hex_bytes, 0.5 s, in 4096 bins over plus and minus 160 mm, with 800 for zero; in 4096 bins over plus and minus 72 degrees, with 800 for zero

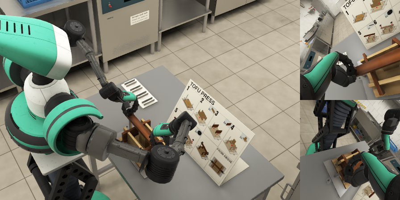R 53 1255 979, 0 100 -1, -91 0 42, 29, tips 14 25 124, 24 69 125, 6 70 125, -10 40 62, -21 39 56. L -88 1256 1186, -1 100 0, -72 0 -69, 29, tips 16 -24 124, 24 -68 125, 6 -69 125, -10 -40 62, -21 -39 56. Base. Camera 1409, 0 70 71, 100 -1 0

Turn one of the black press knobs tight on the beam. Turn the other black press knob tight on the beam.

8017F97FC805803D79D9980080080080080080080080080080280A7D27F680E7D67FC8077FA7FE808D79DBB8007D47E97FA8217F67FD80F7FC8027FC7D97F27F27D4800800800
